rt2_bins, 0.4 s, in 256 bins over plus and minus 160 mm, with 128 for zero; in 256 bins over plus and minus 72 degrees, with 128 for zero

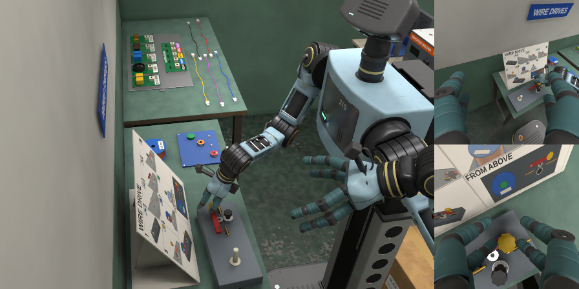R 450 -65 93, 34 -17 -92, -45 -89 0, 38, tips 18 -27 131, 19 27 131, -19 22 129, -19 -22 129. L 328 332 510, 74 -44 -51, -45 -89 10, 112, tips 19 66 131, 19 -66 131, -19 -66 131, -19 66 131. Base. Camera 596 837 1056, -15 -77 -62, -98 18 1

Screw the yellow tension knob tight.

0 129 134 127 128 128 174 168 128 128 128 128 128 128 128 131 130 128 125 129 128 128 128 128 128 128 0 128 128 128 128 128 128 128 128 128 128 128 128 128 128 128
